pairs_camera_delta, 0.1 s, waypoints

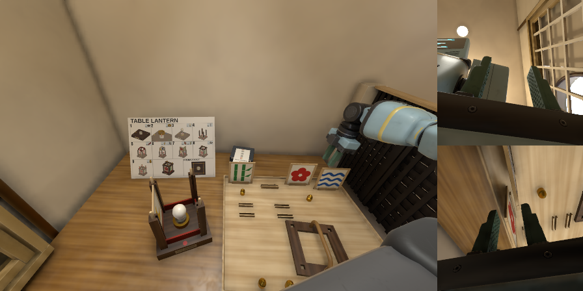R 459 60 678, -14 82 55, -2 56 -83, 31. L -283 374 169, -19 -97 -13, -96 21 -17, 52. Base. Camera 1454, 0 -82 -57

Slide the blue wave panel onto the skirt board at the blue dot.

R: position x=+7 y=-1 z=+3 rotation rx=+0.5 ry=+0.8 rz=+0.5 | L: position x=+0 y=+0 z=+0 rotation rx=-0.2 ry=+0.2 rz=+0.3 | base forward=+0 left=-1 turn_left=+0.0
